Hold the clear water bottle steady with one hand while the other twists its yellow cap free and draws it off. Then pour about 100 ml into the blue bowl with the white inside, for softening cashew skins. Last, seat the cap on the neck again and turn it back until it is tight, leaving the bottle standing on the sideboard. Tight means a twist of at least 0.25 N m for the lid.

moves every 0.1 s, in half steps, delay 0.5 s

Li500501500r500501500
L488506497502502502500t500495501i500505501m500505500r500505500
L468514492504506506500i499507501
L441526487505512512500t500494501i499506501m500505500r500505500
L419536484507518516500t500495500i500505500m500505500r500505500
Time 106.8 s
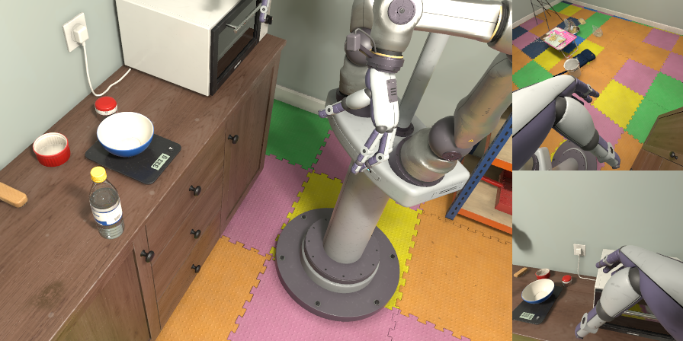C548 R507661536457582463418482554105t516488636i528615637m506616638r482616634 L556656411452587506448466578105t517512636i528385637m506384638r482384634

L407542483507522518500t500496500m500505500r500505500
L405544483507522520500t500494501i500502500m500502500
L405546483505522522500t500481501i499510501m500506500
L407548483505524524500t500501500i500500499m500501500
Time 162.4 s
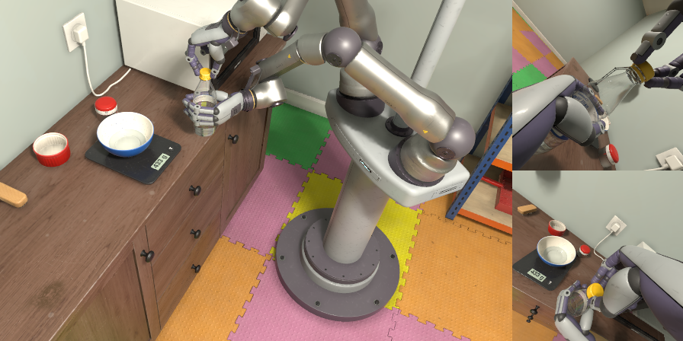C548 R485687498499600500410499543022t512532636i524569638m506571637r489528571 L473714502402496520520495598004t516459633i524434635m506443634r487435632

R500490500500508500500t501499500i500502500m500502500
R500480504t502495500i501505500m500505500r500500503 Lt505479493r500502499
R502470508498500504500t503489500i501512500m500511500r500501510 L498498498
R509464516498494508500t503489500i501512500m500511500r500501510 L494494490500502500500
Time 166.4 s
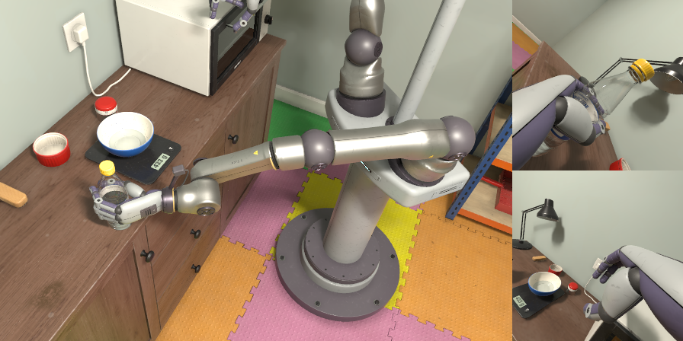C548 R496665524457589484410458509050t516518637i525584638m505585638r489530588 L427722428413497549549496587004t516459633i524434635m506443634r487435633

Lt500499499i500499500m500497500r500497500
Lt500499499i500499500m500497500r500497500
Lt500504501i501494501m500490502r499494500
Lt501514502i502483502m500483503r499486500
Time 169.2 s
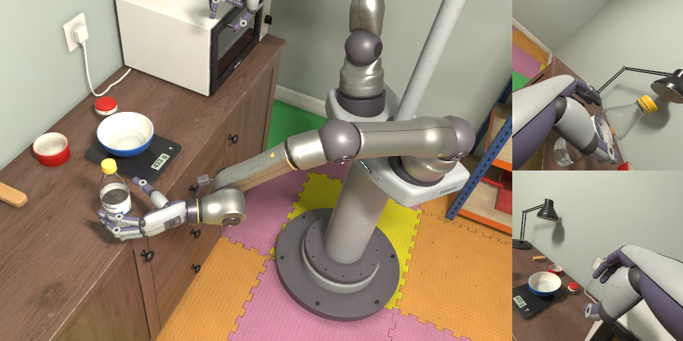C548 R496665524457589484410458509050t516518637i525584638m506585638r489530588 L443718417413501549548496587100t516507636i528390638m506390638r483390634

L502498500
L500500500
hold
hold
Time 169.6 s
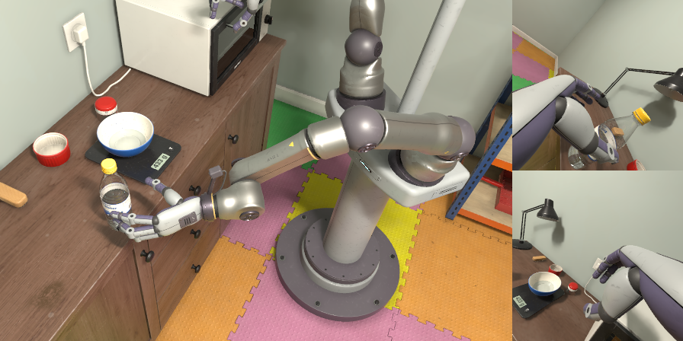C548 R496665524457589484410458509050t516518637i525584638m505585638r489530588 L451712413414513548548496587100t516507636i528390638m505390638r483390634

hold
hold
hold
hold
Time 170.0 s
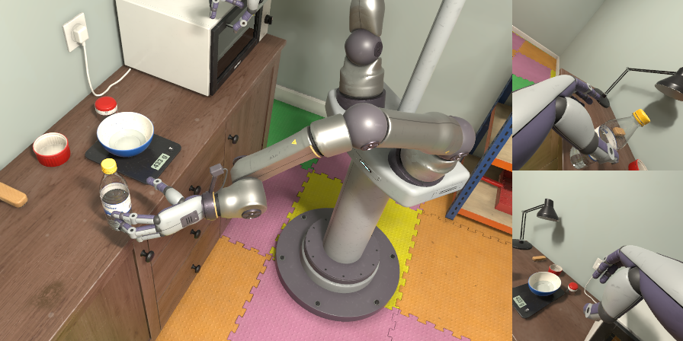C548 R496665524457589484410458509050t516518637i525584638m506585638r489530588 L452711412414515548548496588100t516507636i528390638m506390638r483390634

hold
hold
hold
hold
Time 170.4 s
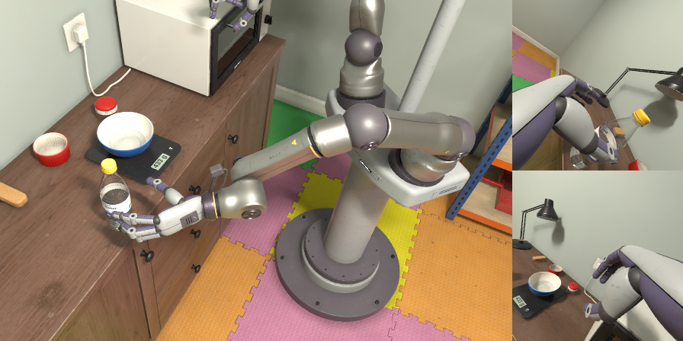C548 R496665524457589484410458509050t516518637i525584638m506585638r489530588 L452711412414515548548496588100t516507636i528390638m505390638r483390634

hold
hold
hold
hold
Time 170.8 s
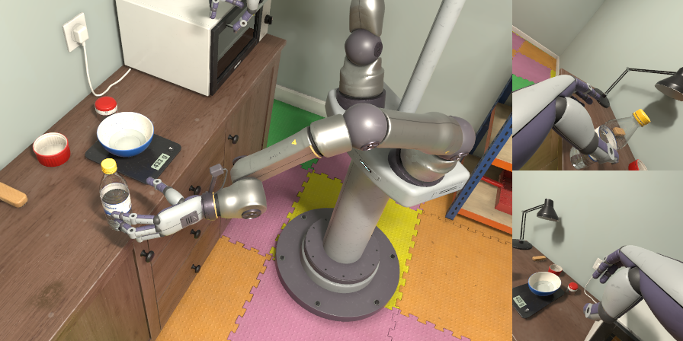C548 R496665524457589484410458509050t516518637i525584638m506585638r489530588 L452711412414515548548496588100t516507636i528390638m505390638r483390634

hold
hold
hold
hold
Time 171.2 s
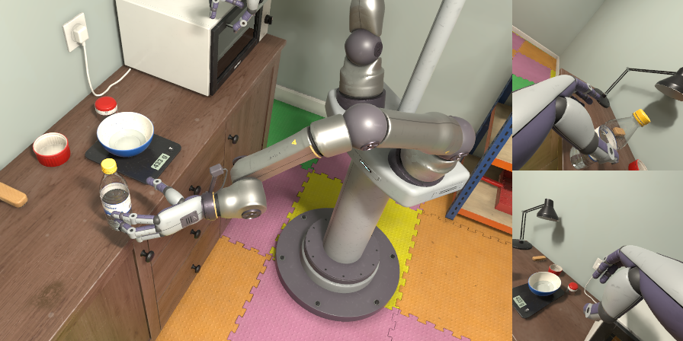C548 R496665524457589484410458509050t516518637i525584638m506585638r489530588 L452711412414515548548496588100t516507636i528390638m506390638r483390634

hold
hold
hold
hold
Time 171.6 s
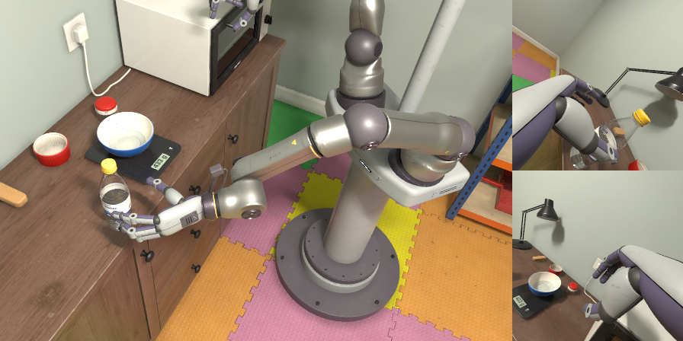C548 R496665524457589484410458509050t516518637i525584638m506585638r489530588 L452711412414515548548496588100t516507636i528390638m505390638r483390634

done
